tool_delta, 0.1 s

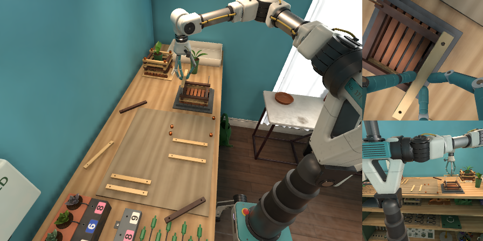R 31 581 905, 8 100 2, -98 8 17, 17, tips 0 -17 200, 11 8 198, -11 8 198. Base. Camera 721, 2 71 70, 100 -3 0

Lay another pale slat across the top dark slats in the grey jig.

R500500505500500500485t500506498i498497499m502497499 B500500500
